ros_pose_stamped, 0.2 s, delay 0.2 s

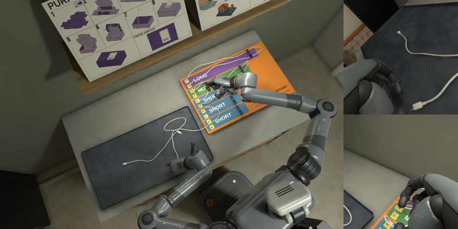R 594 -214 177, -2 51 -86, 100 3 0, 13, tips 17 26 107, 26 67 109, 6 44 75, -13 40 67. L 437 155 38, 0 -1 -100, -45 -89 1, 9, tips 17 -28 108, 26 -64 109, 6 -43 75, -13 -40 66. Base. Camera 286 218 1508, 25 -14 -96, -63 -77 -5
right_pose: {position: {x: 0.5938, y: -0.2145, z: 0.1770}, orientation: {x: -0.672, y: -0.692, z: -0.181, w: 0.190}}
right_gripper: {position: 0.0133}
right_thumb: {thumb_x: 0.0174, thumb_y: 0.0255, thumb_z: 0.1072}
right_index: {index_x: 0.0258, index_y: 0.0669, index_z: 0.1090}
right_middle: {middle_x: 0.0056, middle_y: 0.0438, middle_z: 0.0747}
right_ring: {ring_x: -0.0131, ring_y: 0.0402, ring_z: 0.0669}
left_pose: {position: {x: 0.4370, y: 0.1547, z: 0.0377}, orientation: {x: 0.973, y: -0.229, z: 0.001, w: 0.005}}
left_gripper: {position: 0.0088}
left_thumb: {thumb_x: 0.0169, thumb_y: -0.0284, thumb_z: 0.1075}
left_index: {index_x: 0.0255, index_y: -0.0640, index_z: 0.1088}
left_middle: {middle_x: 0.0056, middle_y: -0.0435, middle_z: 0.0749}
left_ring: {ring_x: -0.0131, ring_y: -0.0398, ring_z: 0.0661}
base: {forward: 0.0000, left: 0.0000, turn_left: 0.000}

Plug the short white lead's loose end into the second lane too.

right_pose: {position: {x: 0.5941, y: -0.2147, z: 0.1767}, orientation: {x: -0.672, y: -0.692, z: -0.181, w: 0.190}}
right_gripper: {position: 0.0131}
right_thumb: {thumb_x: 0.0175, thumb_y: 0.0253, thumb_z: 0.1072}
right_index: {index_x: 0.0256, index_y: 0.0669, index_z: 0.1087}
right_middle: {middle_x: 0.0056, middle_y: 0.0437, middle_z: 0.0740}
right_ring: {ring_x: -0.0131, ring_y: 0.0402, ring_z: 0.0670}
left_pose: {position: {x: 0.4425, y: 0.1519, z: 0.0096}, orientation: {x: 0.973, y: -0.232, z: 0.002, w: 0.005}}
left_gripper: {position: 0.0083}
left_thumb: {thumb_x: 0.0169, thumb_y: -0.0291, thumb_z: 0.1076}
left_index: {index_x: 0.0258, index_y: -0.0636, index_z: 0.1087}
left_middle: {middle_x: 0.0056, middle_y: -0.0434, middle_z: 0.0747}
left_ring: {ring_x: -0.0133, ring_y: -0.0399, ring_z: 0.0658}
